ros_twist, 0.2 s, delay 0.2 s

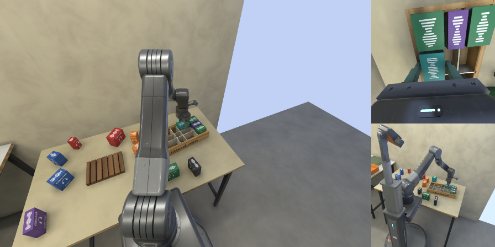R 547 -334 79, 0 0 -100, -100 -7 0, 63. Base. Camera -94 -38 769, 64 -32 -70, -44 -90 0

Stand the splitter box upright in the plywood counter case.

twist: {linear: {x: -0.001, y: 0.007, z: 0.095}, angular: {x: 0.01, y: 0.01, z: 0.04}}
gripper: {position: 0.077}
cmd_vel: {linear: {x: 0.000, y: 0.000}, angular: {z: 0.00}}
